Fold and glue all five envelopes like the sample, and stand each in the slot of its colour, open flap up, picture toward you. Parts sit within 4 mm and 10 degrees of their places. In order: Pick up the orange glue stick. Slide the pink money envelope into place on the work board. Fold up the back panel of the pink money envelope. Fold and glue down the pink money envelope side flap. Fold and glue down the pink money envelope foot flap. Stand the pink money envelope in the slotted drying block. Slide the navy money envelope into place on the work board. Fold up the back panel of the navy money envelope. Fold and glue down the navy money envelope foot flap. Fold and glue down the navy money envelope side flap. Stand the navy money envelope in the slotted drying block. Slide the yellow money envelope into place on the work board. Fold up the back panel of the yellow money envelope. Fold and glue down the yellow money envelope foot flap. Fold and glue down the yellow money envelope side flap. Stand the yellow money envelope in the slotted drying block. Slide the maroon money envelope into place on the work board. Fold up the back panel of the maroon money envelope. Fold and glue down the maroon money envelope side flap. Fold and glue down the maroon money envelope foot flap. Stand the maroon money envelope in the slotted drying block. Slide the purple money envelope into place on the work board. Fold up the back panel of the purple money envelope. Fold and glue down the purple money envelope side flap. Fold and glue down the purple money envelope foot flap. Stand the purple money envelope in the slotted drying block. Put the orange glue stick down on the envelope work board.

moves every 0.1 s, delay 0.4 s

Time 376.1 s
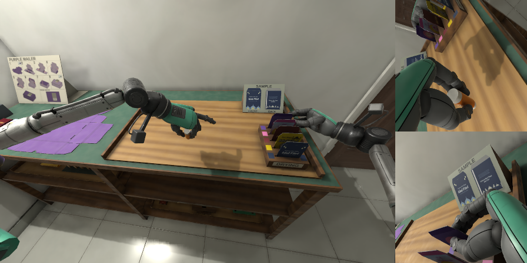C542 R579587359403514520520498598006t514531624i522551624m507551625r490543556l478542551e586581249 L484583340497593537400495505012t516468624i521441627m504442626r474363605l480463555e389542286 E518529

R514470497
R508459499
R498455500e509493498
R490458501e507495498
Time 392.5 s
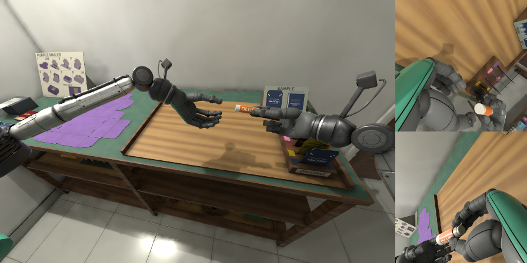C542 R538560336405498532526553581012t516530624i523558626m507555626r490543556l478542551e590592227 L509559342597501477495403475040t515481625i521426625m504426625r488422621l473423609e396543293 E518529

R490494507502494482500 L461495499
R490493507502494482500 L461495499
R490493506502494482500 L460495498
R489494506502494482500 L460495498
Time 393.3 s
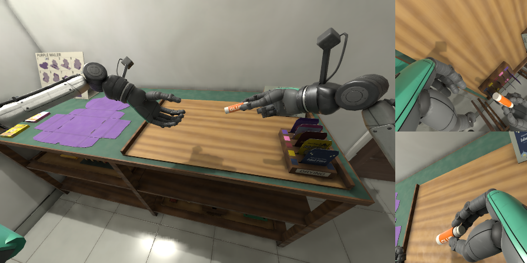C542 R530557341411542517533534588012t516530624i523558626m507555626r490543556l478542551e594578246 L478555341597501477495403475040t515481624i521426625m504426625r488425621l473423609e382538276 E518529

R488494506502494482500 L489498500
R488495506502494483500
R488495507502494483500 L501500500
R486496508502494482500
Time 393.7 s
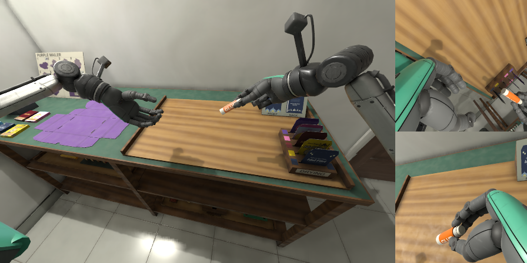C542 R526556343424564512533523592012t516530624i523558626m507555626r490543556l478542551e592569255 L462553341597501477495403475040t515481624i521426625m504426625r488425621l473423609e377534268 E518529

R484497509502495482500
R482499509502495482500
R481500510502494482500
R480501511502494482500
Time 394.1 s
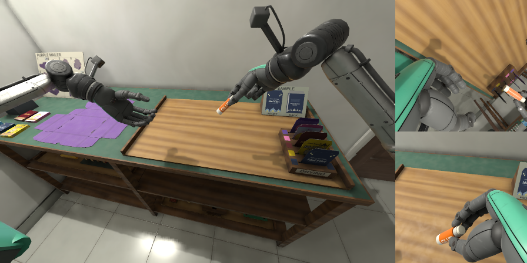C542 R522554346441581507529512595012t516530624i523558626m507555626r490543556l478542551e588560263 L459553341597501477495403474040t515481624i521426625m504426625r488425621l473423609e377533267 E518529

R479501511502494483500e478477514
R479501511503494483500t500515496m499497499
R480503511503494483500
R481513510502494483500
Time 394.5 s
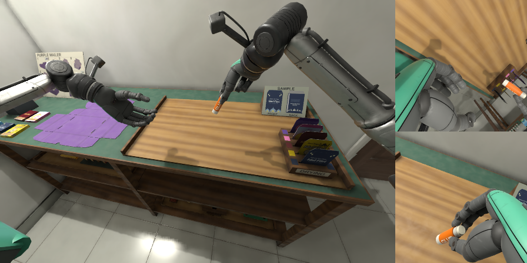C542 R515554350464593505523503597012t516530624i523558626m507555626r490543556l478542551e580551271 L459553341597501477495403474040t515481624i521426625m504426625r488425621l473423609e377534267 E518529

R482526509502495485500e479494505
R488539506501497490500e491500501
R495548502501499496500e501511498
R500554500t503515495e505522496
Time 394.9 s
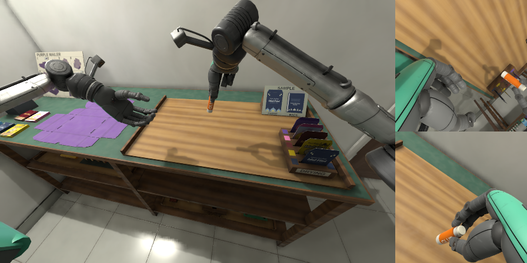C542 R507555355489599506514496599012t515530624i523558626m506556626r490543556l478542551e569542276 L459553341597501477495403474040t515481624i521426625m504426625r488425621l473423609e377533267 E518529

R501553499
R500542499
R499529499
R500518499
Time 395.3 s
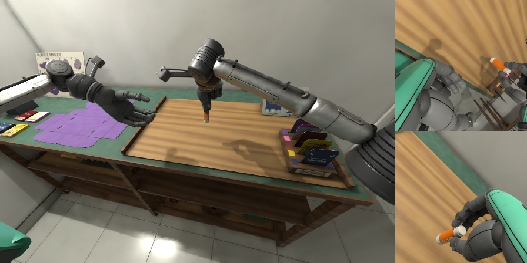C542 R502571358504600507508492599012t514530624i523557625m506556626r490543556l478542551e564543277 L459553341597501477495403474040t515481624i521426625m504426625r488425621l473423609e377534267 E518529

R500512500
R500509500
R500507500
R500504499
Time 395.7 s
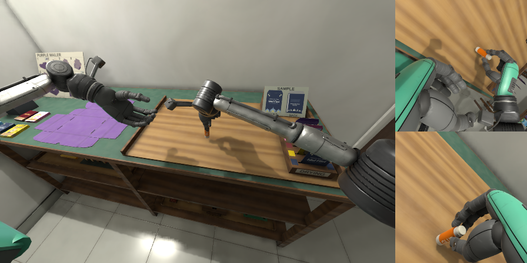C542 R502589358504600507508492599012t514530624i523558626m506556626r490543556l478542551e565551275 L459553341597501477495403475040t515481624i521426625m504426625r488425621l473423609e377534267 E518529

hold
hold
hold
Rt502509498i499493498m500498499
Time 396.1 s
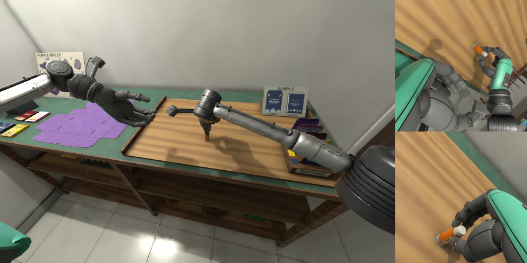C542 R502594358504600508508492599012t514530624i523558626m506556626r490543556l478542551e565554275 L459553341597501477495403474040t515481624i521426625m504426625r488425621l473423609e377534267 E518529

Rt500502500i500499500m500499500
Rt500499500i500501500m500501500
Rt500499500i500502500m500502500
Rt500498500i500502500m500503500
Rt500498500i500503500m500503500
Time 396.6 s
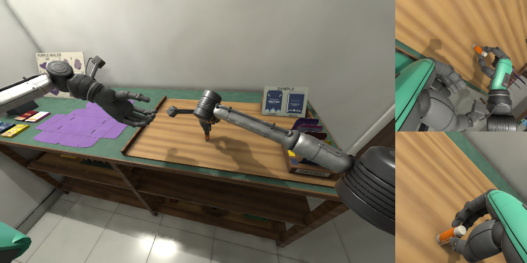C542 R502594358504600508508492599012t514530624i523558626m506556626r490543556l478542551e565554275 L459553341597501477495403474040t515481624i521426625m504426625r488425621l473423609e377534267 E518529

R500500500t500493500i500509500m500510500r500499502l500499502
Rt501488500i500513499m500516499r500497504l500499503
Ri500513499m500515499r500498506l501497504
Rt501495500i500508500r500499504l501499505
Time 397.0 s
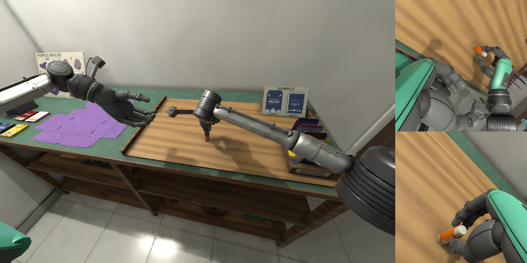C542 R502594358504600508508492599016t514528624i524560626m506558626r490543556l478542551e565554275 L459553341597501477495403475040t515481624i521426625m504426625r488425621l473423609e377534267 E518529

Rt500501500r500500502
Rt500502500r500500502l500500503
R500497500t500501500r500500502
R500492500l500500502
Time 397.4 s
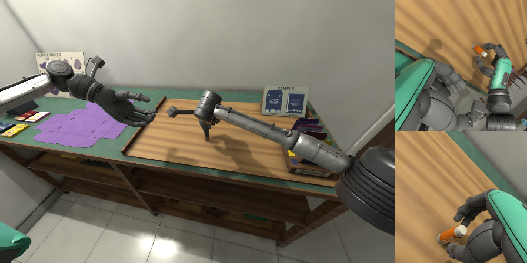C542 R502595358504600508508492599039t515518624i524572625m506572625r490541560l478540554e565554275 L459553341597501477495403474040t515481624i521426625m504426625r488425621l473423609e377534267 E518529

R500484500r500500502
R500474500r500500502e502486503
R500463500
R500454500
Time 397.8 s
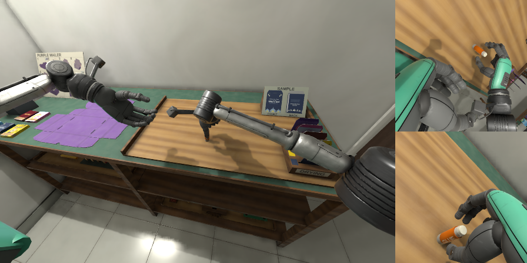C542 R502594358504600507508492599043t515518624i524575626m506575625r490540563l478539558e565554275 L459553341597501477495403474040t515481624i521426625m504426625r488425621l473423609e377534267 E518529

R500449500
R500450500
R500453500e496472503
R501456500e498465502
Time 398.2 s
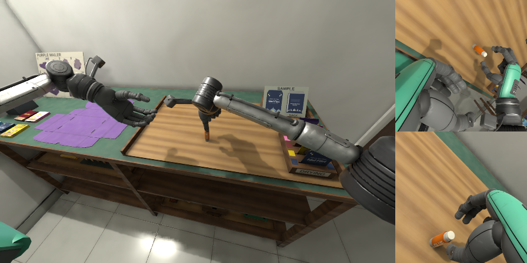C542 R502584358504600508508492599043t515518624i524575626m506576625r490540565l478539559e565549276 L459553341597501477495403475040t515481624i521426625m504426625r488425621l473423609e377534267 E518529

R501464500e500466500
R500481500
R500494500
hold
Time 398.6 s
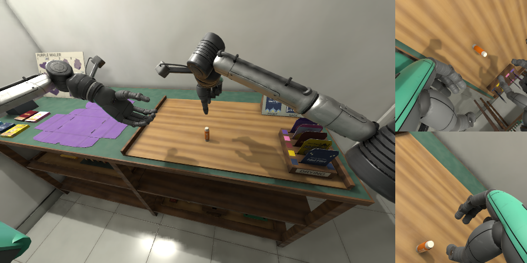C542 R502563358503600507508492599043t515518624i524575626m506576625r490541566l478539559e563539278 L459553341597501477495403474040t515481624i521426625m504426625r488425621l473423609e377534267 E518529

hold
hold
hold
hold
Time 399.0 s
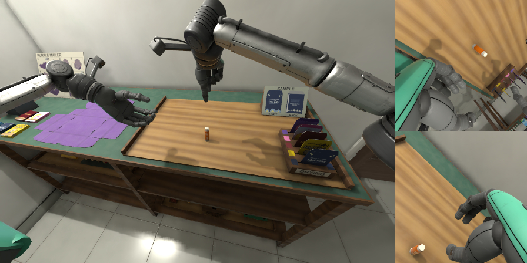C542 R502554358504600507508492599043t515518624i524575626m506576625r490541566l478539559e563530278 L459553341597501477495403474040t515481624i521426625m504426625r488425621l473423609e377534267 E518529

hold
hold
hold
hold
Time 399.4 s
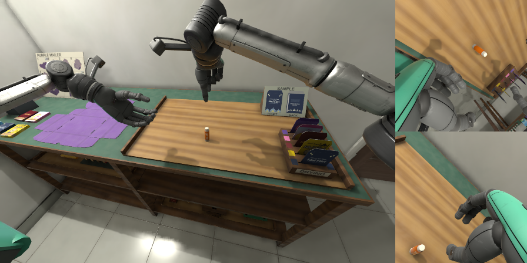C542 R502554358504600507508492599043t515518624i524575626m506576625r490541566l478539559e563530278 L459553341597501477495403474040t515481624i521426625m504426625r488425621l473423609e377534267 E518529

hold
hold
hold
hold
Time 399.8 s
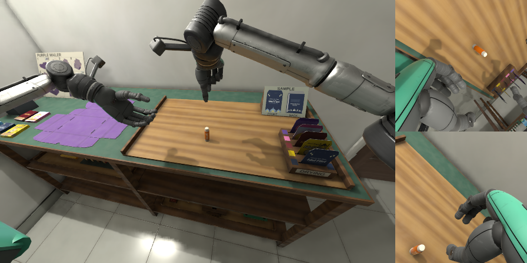C542 R502554358504600507508492599043t515518624i524575626m506576625r490541566l478539559e563530278 L459553341597501477495403474040t515481624i521426625m504426625r488425621l473423609e377534267 E518529

done
